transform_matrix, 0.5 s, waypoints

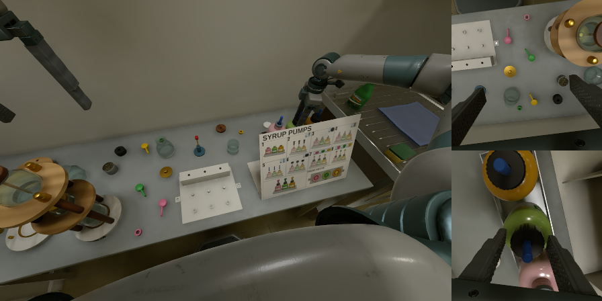R 572 -504 942, 0 0 -100, -90 43 0, 62. L 455 258 1280, 0 0 -100, 0 100 0, 128. Base. Head -15 55. Camera 125 -20 1489, 55 -15 -82, -26 -97 0
right matrix: -0.426 -0.905 -0.004 0.572 -0.905 0.426 0.003 -0.504 -0.001 0.005 -1.000 0.942; gripper: 0.062
left matrix: -1.000 -0.002 -0.002 0.455 -0.002 1.000 0.001 0.258 0.002 0.001 -1.000 1.280; gripper: 0.128
base: 0.000 0.000 0.000
head: -0.263 0.961

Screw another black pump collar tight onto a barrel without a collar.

right matrix: 0.703 -0.711 -0.003 0.572 -0.711 -0.703 0.001 -0.504 -0.003 0.001 -1.000 0.942
left matrix: -1.000 -0.001 -0.002 0.455 -0.001 1.000 -0.001 0.258 0.002 -0.001 -1.000 1.281
head: -0.264 0.961
